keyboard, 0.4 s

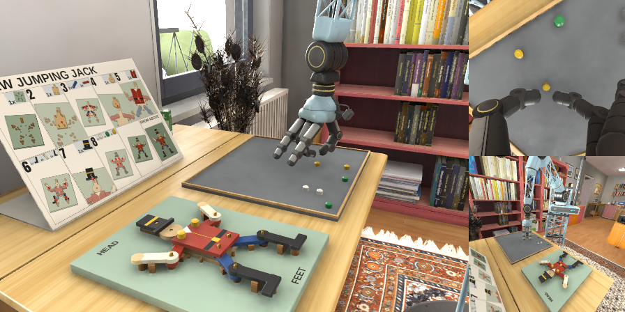R 235 378 1011, -3 100 -1, -84 -3 -54, 19, tips 0 -22 158, 30 124 157, 0 20 160, -30 125 156. Base. Camera 421, 0 35 94, 100 1 0

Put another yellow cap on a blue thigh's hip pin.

> f23
